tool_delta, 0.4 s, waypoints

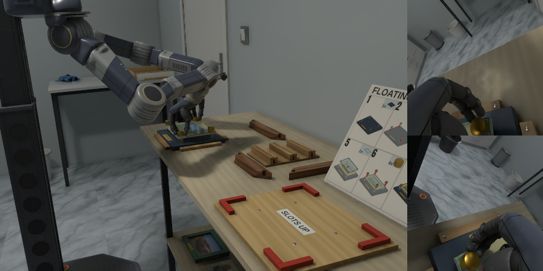R -105 401 1423, -1 100 0, -82 0 57, 25, tips 15 27 124, 24 67 126, 6 67 126, -10 41 64, -21 39 58. L -51 400 1636, 0 100 0, 62 0 -78, 22, tips 17 -28 124, 25 -65 125, 6 -66 125, -10 -41 57, -22 -41 52. Base. Camera 463, -1 28 96, 100 5 0

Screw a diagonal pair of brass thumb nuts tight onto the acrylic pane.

R500500501500500529480t502518495i498489497m500490497r500499499l500500499 L500499501499500529482t499484496i497509498m501509497r500500506l501502505 B500500500
